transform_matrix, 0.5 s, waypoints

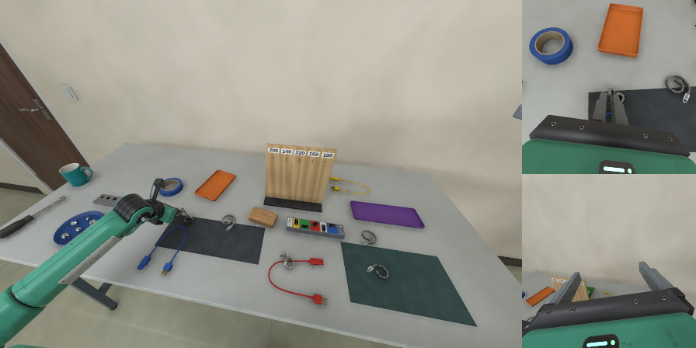R 448 -419 552, 99 14 -7, 15 -98 14, 110. L 579 374 73, 62 -10 -78, -28 -95 -10, 11. Base. Head 5 39. Camera 139 7 645, 77 7 -63, 9 -100 0
right matrix: 0.050 0.149 0.988 0.448 0.152 -0.978 0.140 -0.419 0.987 0.143 -0.071 0.552; gripper: 0.110
left matrix: 0.730 -0.282 0.622 0.579 -0.284 -0.954 -0.100 0.374 0.622 -0.103 -0.776 0.073; gripper: 0.011
base: 0.000 0.000 0.000
head: 0.087 0.681

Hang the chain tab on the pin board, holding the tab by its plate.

right matrix: 0.049 0.150 0.988 0.449 0.152 -0.978 0.141 -0.419 0.987 0.143 -0.071 0.551
left matrix: 0.485 -0.596 0.640 0.585 -0.760 -0.649 -0.028 0.304 0.432 -0.473 -0.768 0.193; gripper: 0.000
